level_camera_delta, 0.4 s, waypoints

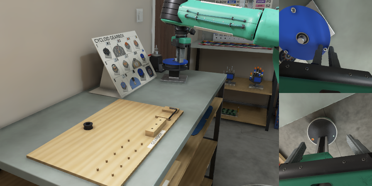R 500 25 1220, -1 100 -1, 62 1 78, 110. L 218 275 1311, 0 100 0, 47 0 -88, 16. Base. Camera 403, 0 33 94, 100 0 0

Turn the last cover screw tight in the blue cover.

R500500500 L500500500500444500484 B500500500
